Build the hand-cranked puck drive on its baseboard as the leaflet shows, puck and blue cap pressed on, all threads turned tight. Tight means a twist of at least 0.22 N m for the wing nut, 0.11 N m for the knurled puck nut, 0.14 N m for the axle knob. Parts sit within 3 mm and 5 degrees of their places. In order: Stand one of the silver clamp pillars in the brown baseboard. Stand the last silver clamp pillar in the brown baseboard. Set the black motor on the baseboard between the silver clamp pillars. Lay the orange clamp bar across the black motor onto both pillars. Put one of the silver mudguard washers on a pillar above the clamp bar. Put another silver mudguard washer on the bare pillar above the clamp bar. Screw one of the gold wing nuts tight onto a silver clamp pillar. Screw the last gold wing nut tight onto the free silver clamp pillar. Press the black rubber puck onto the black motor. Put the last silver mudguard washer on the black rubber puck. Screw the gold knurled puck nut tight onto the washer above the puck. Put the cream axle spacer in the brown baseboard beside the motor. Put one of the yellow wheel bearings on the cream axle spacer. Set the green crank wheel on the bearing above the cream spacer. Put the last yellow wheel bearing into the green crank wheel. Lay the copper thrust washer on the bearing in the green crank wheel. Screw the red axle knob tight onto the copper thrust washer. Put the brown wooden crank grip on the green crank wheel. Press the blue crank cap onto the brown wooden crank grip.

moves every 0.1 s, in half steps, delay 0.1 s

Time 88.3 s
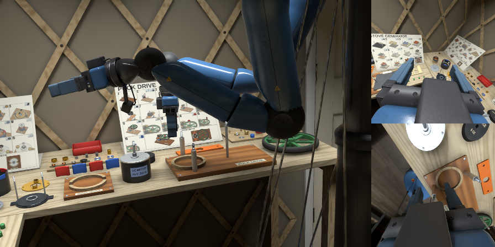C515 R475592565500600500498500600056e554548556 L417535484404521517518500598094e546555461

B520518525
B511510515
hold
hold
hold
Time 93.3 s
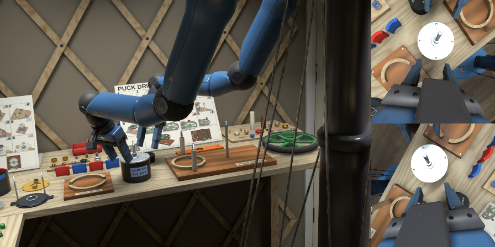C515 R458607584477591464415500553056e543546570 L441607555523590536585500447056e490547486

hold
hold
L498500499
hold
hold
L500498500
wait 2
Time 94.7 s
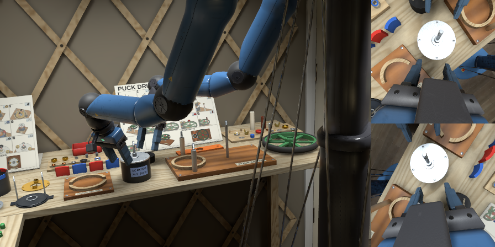C515 R457610584477591464415500553056e542546570 L440610556523590536585500447056e490546486

R500510497 L500510500
R500510497 L500510500
R500510497 L500510500
R498510499 L502512501
R498510499 L502512501
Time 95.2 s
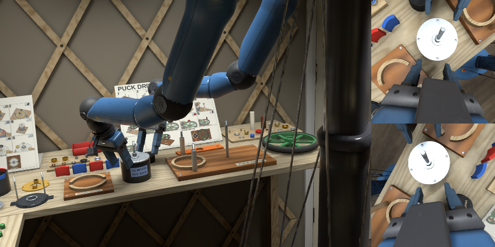C515 R457612583477591464415500553056e542546570 L440612556523590536585500447056e490546486

R500510497 L500510500
R500510497 L500510500
R498510499 L502510501
R498510499 L502510501
R500510497 L500510500
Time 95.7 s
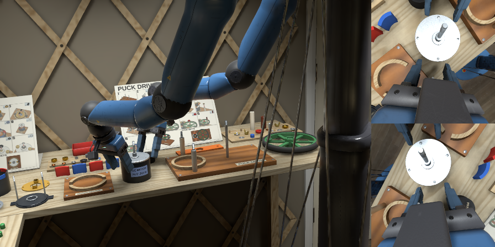C515 R457616583477591464415500553056e541545570 L441616556523590536585500447056e489546487

R498510499 L500510500
R498510499 L499510502
R500510497 L500510503
R500510497 L502510501
R501508498 L500508500
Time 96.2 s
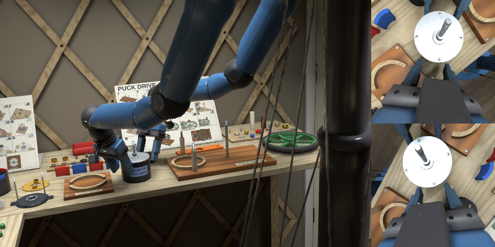C515 R456619582477591464415500553056e540545571 L441619556523590536585500447056e488545488

R500504500 L500504500
hold
hold
hold
R501498498 L502500501
R497498493 L504500505
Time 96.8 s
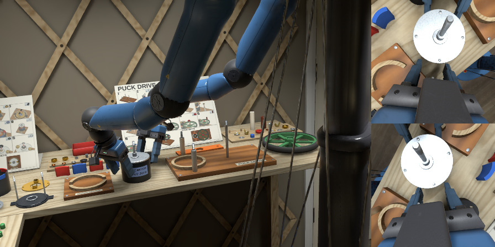C515 R456620582477591464415500553056e540545571 L441620557523590536585500447056e488545488

R494500488 L507500510
R494500488 L508498513
R490500486 L506498512
R488500482 L508498516
R486500478 L512498521
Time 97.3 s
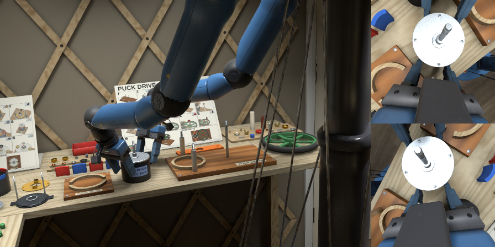C515 R456620581478591465416500554057e539544570 L442620558522591535585500447056e488545489

R483500476496498502500 L514500522
R482500473 L514500525
R481500472 L516500526
hold
hold
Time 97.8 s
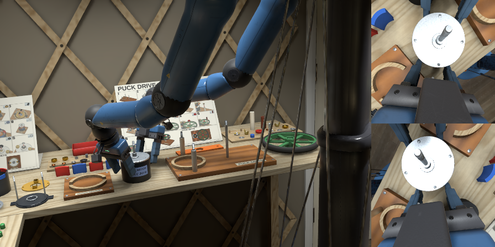C515 R456620581479592467415500553058e538544570 L442620558521592533585500447057e488545489

R480500469 L518500527
hold
hold
R479500468 L518500530
R478500465
L520500531
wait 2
R478490465 L520490531
R478478465 L520478531
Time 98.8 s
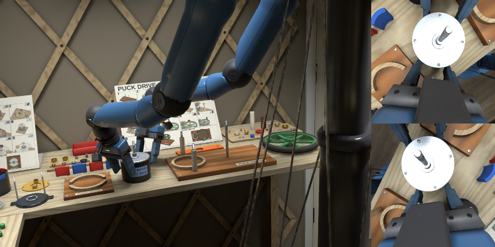C515 R456620581480593468415501553058e539544569 L442620558520593532585500447057e489545489

R477458467 L518458533
R479440468 L521438532
R483426466 L524426532
R485418465 L525420530
R483414466 L522416531
